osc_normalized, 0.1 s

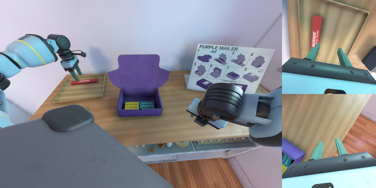R 507 -44 107, 40 -6 -91, -15 -99 0, 40. L 389 687 106, -1 -1 -100, -72 -70 1, 59. Base. Head 34 46. Camera 193 46 475, 57 39 -72, 56 -83 0

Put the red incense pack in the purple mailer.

[0.000, 0.000, 0.000, 0.000, 0.000, 0.000, 0.27, 0.067, 0.084, -0.029, 0.000, 0.000, 0.013, -0.08, 0.000, 0.000, 0.000, 0.000, 0.000]
